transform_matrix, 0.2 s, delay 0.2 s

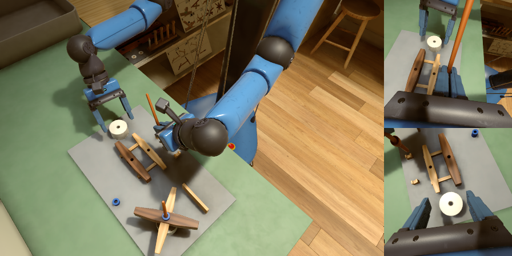R 573 -94 75, 20 52 -83, 93 -36 0, 76. L 544 59 137, -13 -72 -68, -98 18 0, 7. Base. Camera 816 327 724, -46 -29 -84, -57 82 4
right matrix: 0.299 0.933 0.200 0.573 0.772 -0.359 0.524 -0.094 0.561 -0.002 -0.828 0.075; gripper: 0.076
left matrix: -0.128 -0.983 -0.132 0.544 -0.670 0.183 -0.719 0.059 0.731 -0.004 -0.682 0.137; gripper: 0.007
base: 0.000 0.000 0.000

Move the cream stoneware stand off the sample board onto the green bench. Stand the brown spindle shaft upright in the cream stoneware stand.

right matrix: 0.306 0.927 0.217 0.577 0.759 -0.375 0.533 -0.097 0.575 0.002 -0.818 0.075
left matrix: -0.128 -0.983 -0.131 0.544 -0.669 0.184 -0.720 0.059 0.732 -0.005 -0.682 0.137; gripper: 0.000
